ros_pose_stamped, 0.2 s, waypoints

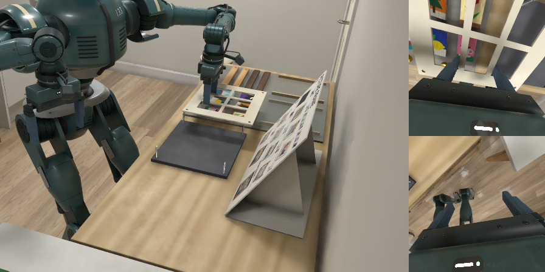R 327 -302 975, 0 -1 -100, 0 -100 1, 110. L 336 261 892, 0 1 -100, 40 -92 -1, 76. Base. Camera 1136 -782 1504, -53 68 -51, 76 64 7
right_pose: {position: {x: 0.3269, y: -0.3023, z: 0.9748}, orientation: {x: 1.000, y: 0.000, z: 0.001, w: 0.005}}
right_gripper: {position: 0.1100}
left_pose: {position: {x: 0.3358, y: 0.2612, z: 0.8918}, orientation: {x: -0.979, y: -0.205, z: 0.000, w: 0.004}}
left_gripper: {position: 0.0757}
base: {forward: 0.0000, left: 0.0000, turn_left: 0.000}

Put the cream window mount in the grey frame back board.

right_pose: {position: {x: 0.3270, y: -0.3023, z: 0.9751}, orientation: {x: 1.000, y: 0.000, z: 0.001, w: 0.005}}
left_pose: {position: {x: 0.3557, y: 0.2097, z: 0.8926}, orientation: {x: -0.979, y: -0.204, z: -0.002, w: 0.002}}
left_gripper: {position: 0.0658}
base: {forward: -0.0001, left: 0.0000, turn_left: 0.000}
